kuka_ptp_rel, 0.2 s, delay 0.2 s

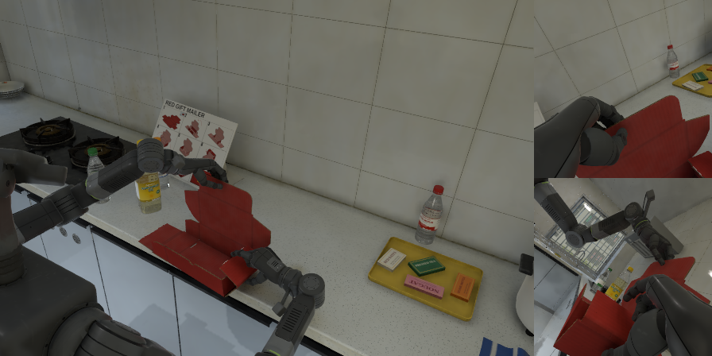R joints 41 30 -11 71 120 -83 -78, 531 -178 881, 10 79 -60, 7 60 80, 51, tips 15 1 125, 15 92 125, 6 43 74, -10 40 66, -21 39 60. L joints 82 16 -50 90 46 -71 48, 614 -40 1051, 19 -41 -89, -92 25 -31, 0, tips 18 -61 114, 21 -71 125, 4 -68 124, -13 -65 122, -28 -81 110. Torso joints 218. Base. Camera -220 -642 1702, 76 40 -51, 49 -87 4

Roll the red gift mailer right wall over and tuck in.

R: PTP_REL {A1 1.16, A2 -0.11, A3 -1.87, A4 1.84, A5 -2.67, A6 1.42, A7 2.47}
L: SET_ring({ring_x 0.0, ring_y 2.1, ring_z -0.5})
